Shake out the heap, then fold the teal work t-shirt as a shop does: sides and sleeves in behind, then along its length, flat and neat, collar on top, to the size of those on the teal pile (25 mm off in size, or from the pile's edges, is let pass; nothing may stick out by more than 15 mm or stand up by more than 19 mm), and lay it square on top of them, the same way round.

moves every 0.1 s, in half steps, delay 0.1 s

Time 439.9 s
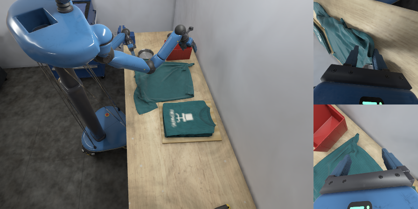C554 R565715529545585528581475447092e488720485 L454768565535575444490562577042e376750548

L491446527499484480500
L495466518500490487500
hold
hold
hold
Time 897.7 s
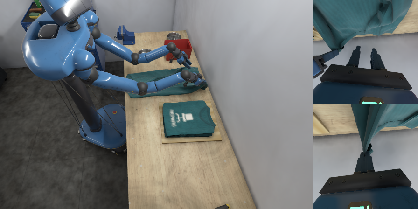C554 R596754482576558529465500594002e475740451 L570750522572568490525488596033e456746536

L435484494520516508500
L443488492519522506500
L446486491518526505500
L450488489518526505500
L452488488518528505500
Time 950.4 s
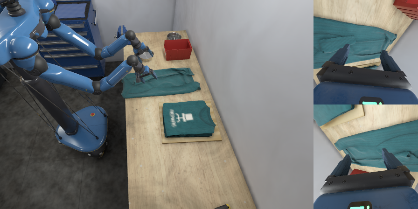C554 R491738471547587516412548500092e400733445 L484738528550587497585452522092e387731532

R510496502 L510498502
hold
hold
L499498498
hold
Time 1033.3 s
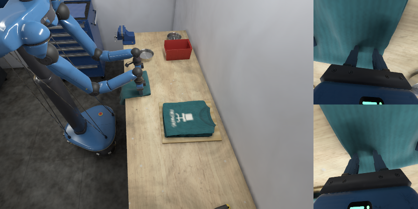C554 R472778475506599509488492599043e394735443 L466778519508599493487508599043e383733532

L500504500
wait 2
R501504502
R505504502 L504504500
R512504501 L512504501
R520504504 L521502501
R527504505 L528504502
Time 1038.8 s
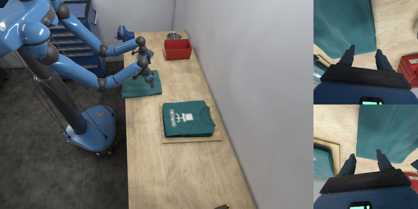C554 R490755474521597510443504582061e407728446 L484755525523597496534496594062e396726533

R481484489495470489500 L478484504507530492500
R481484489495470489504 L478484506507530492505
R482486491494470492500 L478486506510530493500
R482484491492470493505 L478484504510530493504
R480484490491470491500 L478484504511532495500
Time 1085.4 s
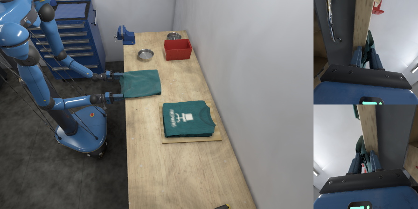C554 R437781463599500512500600500028e321741417 L429780522599500513500400500027e305742538

R500498500 L500500500500500500490
L500498500500500500497
hold
hold
hold
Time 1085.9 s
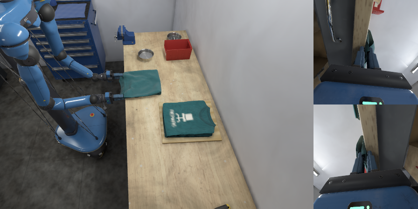C554 R437780463599500512500600500014e321741417 L430780522599500513500400500014e305742538

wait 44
R500500500500500500493 L500500500500500500493
R500500500500500500493 L500500500500500500493
R500498500500500500493 L500498500500500500493
hold
R500500500500500500495
hold
hold
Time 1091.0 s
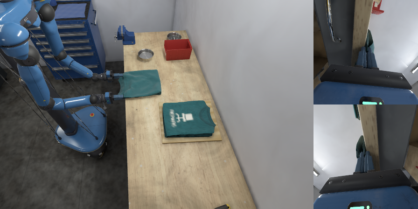C554 R437780463599500512500600500003e321741417 L430780522599500513500400500006e305742538

hold
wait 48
R496500500 L496500500
R490500498 L492500497
R488498497 L490500498
R488498497 L488500499
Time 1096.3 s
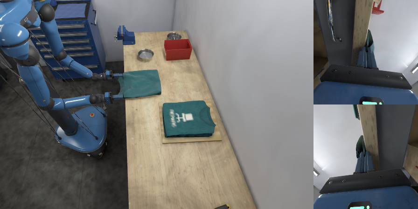C554 R436780463599500512500600500003e321741416 L429780522599500513500400500005e305741539

R486500498 L488500499
R487500500 L490500498
R488500499 L490500498
R488500499 L490500498
R488500497 L490500498
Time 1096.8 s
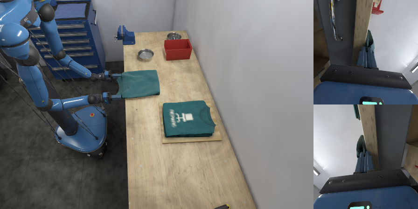C554 R432780463599500512500600500003e318740414 L426780521599500513500400500005e303741540

R488498497 L490500498501498497500
R487498500498498501500 L488500499
R488500499 L490500498500500500500
R493500499
hold
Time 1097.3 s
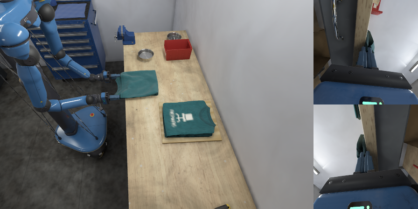C554 R429780462599500513500600499003e317740412 L423780521599499513499400500005e302741541

hold
hold
hold
R500504500502500499511 L498502501500500500509
R500508500502500499525 L498506501500500500523
R500508500 L499508503
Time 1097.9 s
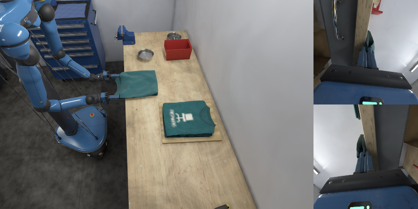C554 R429781462599500513500600500007e317740412 L423781521599500513500400500005e302741541

R500508500500502500536 L501510502501502502540
R500512500 L498514501501502502538
R500516500500500500530 L498516501500500500540
R499518498 L498516501500500500532
R499518498500500500530 L499516498500500500539
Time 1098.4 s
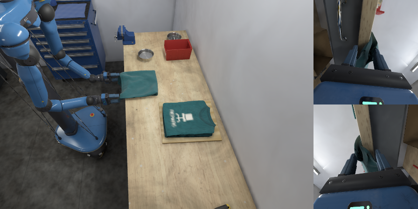C554 R429784462599500513500600500064e319740413 L423784521599500513500400500055e303741540

R499518498 L499518498
R497516499 L497516499
R490508498 L487510502
R482502495 L479502502
R479498493 L472498502
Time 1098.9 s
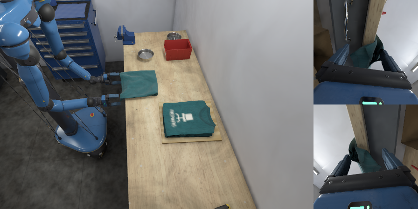C554 R428788462599500513500600500094e320740414 L422788521599500513500400500094e304741540

R479496493 L474496502
R479498493 L474498502
R479496494500500500482 L476496501500500500481
R487482495 L483482502
R493466495500500500463 L492466502500500500463
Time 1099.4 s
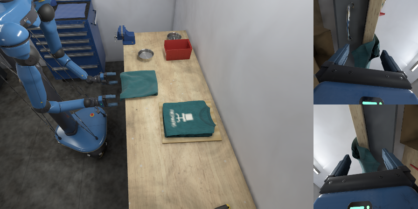C554 R422788460599500513500600500094e317739410 L414787522599500513500400500094e299740544

R495460494 L495458503
R496460493500500500461 L495460504500500500462
R505466497 L504468505
R513472500499500498483 L512474503500500500484
R516474501 L516476501
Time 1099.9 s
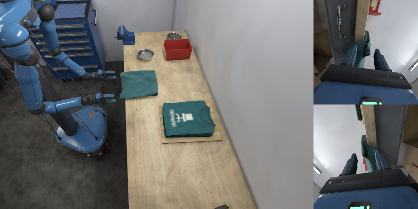C554 R421778459599500513500600500049e312737406 L413778522599501513501400500049e293738547

R516476501 L514478502
R509484500 L510486502
hold
hold
hold
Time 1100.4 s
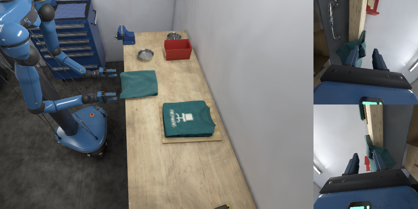C554 R424773459599500513500600500043e311737407 L416773523599501513501400500042e293738545

hold
hold
L500502500
hold
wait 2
R508502498 L507502501
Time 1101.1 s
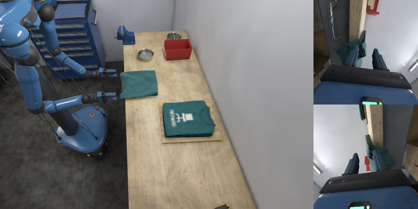C554 R424773459599499513501600500043e311737407 L416774523599501513501400500042e293738545

R515504499501500502503 L514504502499500498503
R517504498 L517506503
R515506499500500500504 L515506504500500500505
R515506499 L514506502
R513504500 L514504502
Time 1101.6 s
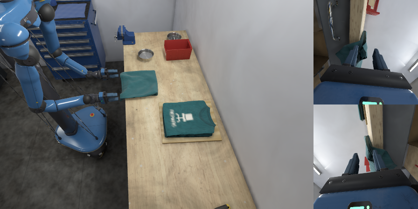C554 R428774458599500513500600500046e312738410 L420775523599500513500400500047e295739543

R509502500
hold
L500500500
hold
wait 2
R506498499 L507498501
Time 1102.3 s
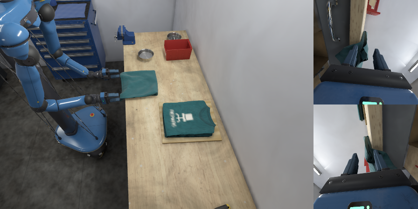C554 R430775458599500513500600500047e313738411 L421776524599500513500400500047e297739542

R513496500 L513498500
R516496501 L516498501
R516498501 L516496501
R516498501 L516496501
R516496501 L515498499
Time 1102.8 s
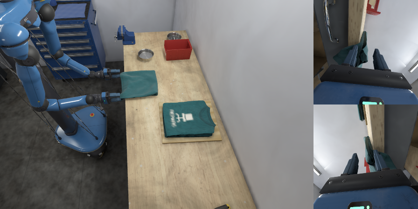C554 R433774458599500513500600500047e314739413 L425775524599500513500400500047e299740541

R516496501 L515498499
R516496501 L516496501
R512492501 L512492501
R507488501 L504488500
R504486500 L503486501502500499500
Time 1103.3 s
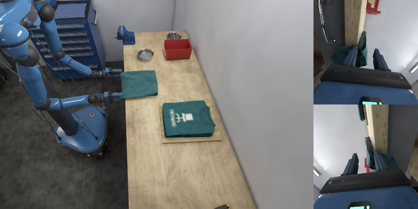C554 R437773459599500513500600500047e316740415 L429774524599500513500400500047e301741539

R503488501500500500497 L504486500502500499496
R505490502 L509488500
R510492502 L512490501500500500492
R513492500500500500496 L512492503
R512492501500500500493 L512492501500500500490
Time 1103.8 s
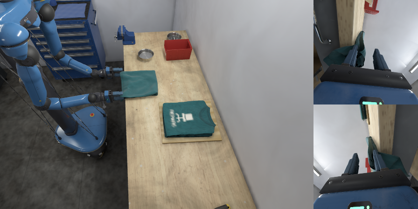C554 R439770459599500513500600500044e316740416 L431771524599499513500400499047e302741539

R507492501 L507490501
R503490501500500500497 L504486500500500500497
R503488501 L503484501
R503488501 L503486501
hold
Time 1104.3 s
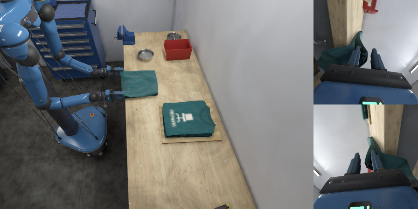C554 R441768459599500513500600500034e317740417 L433768524599500513500400499034e302741538

hold
hold
hold
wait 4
R500504500 L499504498
R497510499 L497510499
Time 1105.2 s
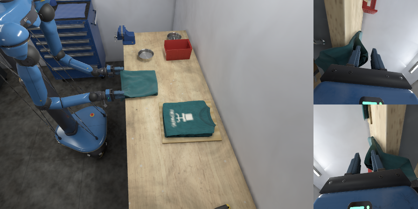C554 R441767459599500513500600500034e316740417 L433767525599500513500400499034e302741538

R497512499 L497512499498500501500
R497510499 L497512499
R498510501 L497512499
R496512502499498503500 L497512499
R496512500 L497512499
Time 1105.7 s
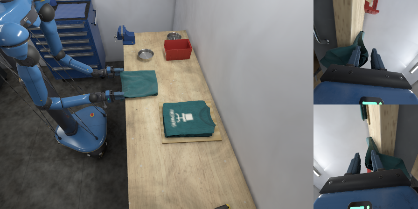C554 R440770459599500513500600500034e317740417 L432771524599500513500400500034e303741538

R497510499500500500500 L497512499
L500508500
R500502500
hold
hold
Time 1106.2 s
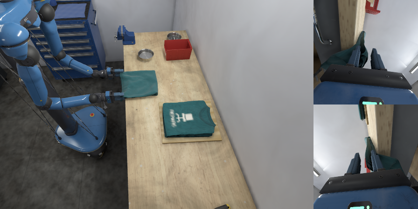C554 R440772459599501513499600500034e317740417 L432773524599500513500400500034e303741538

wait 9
R500502500500500500492 L500502500500498500492
R501506502500500500483 L500506500500498500483
R501506502 L499506498
R501506502500500500479 L499506498500500500476
R499506503 L502508499
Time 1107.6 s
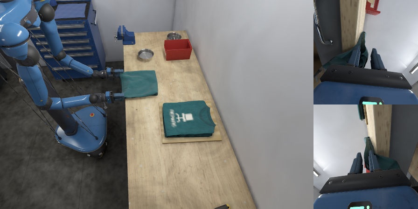C554 R440773459599501513499600500016e318740417 L432773524599500514500400500033e304741538

R499506503 L502506499500500500490
R500508500499502498500 L502506499500500500495
R500506500 L501506497500500500495
R500504500500500500500 L500502500500500500494
L500500500500500500494
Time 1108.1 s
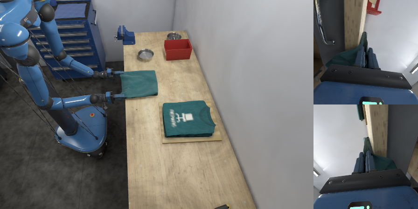C554 R440775460599500512500600500009e319741417 L432775524599500514500400500012e305742538

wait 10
L500498500
hold
hold
hold
hold
hold
hold
hold
hold
R500492500 L500494500
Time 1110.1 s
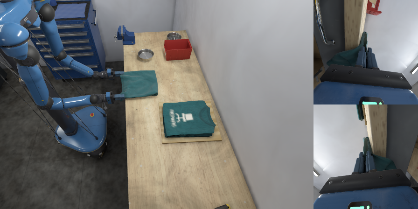C554 R440775460599500513500600500009e319741417 L432775524599500514500400500008e305742538

R501486502 L502486499
R504480503 L502480499500502500500
R504474503 L504474498
R504472503 L504472500
R504472503 L504472498
